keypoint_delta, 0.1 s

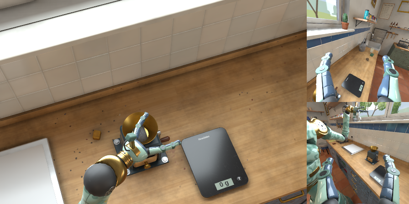R 408 1019 200, -94 7 33, 33 -4 94, 83, tips 0 -50 96, 0 49 97. L 32 885 393, 72 7 69, 69 -11 -71, 83, tips 0 50 96, 0 -49 97. Camera 1441, 2 89 46, 100 -2 0

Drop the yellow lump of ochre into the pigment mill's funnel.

R500520500499499500499499500 L500520500499500500499499500
